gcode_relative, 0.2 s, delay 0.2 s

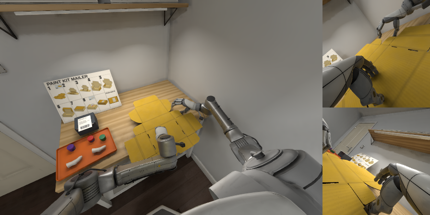R 663 -425 845, 52 49 -70, 51 48 72, 63, tips 12 11 134, 25 91 136, 6 91 135, -11 92 131. L 494 -216 817, 21 1 -98, -94 28 -20, 59, tips 13 -14 134, 25 -89 135, 6 -89 135, -11 -91 131. Base. Camera 128 -39 1458, 66 -32 -68, -43 -90 0

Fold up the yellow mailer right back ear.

T1 G91 G1 X-0.3 Y5.4 Z6.7 A0.2 B-0.2 C1.0 S62.8
T2 G91 G1 X1.3 Y0.0 Z-0.9 A-0.7 B6.6 C0.1 S60.4
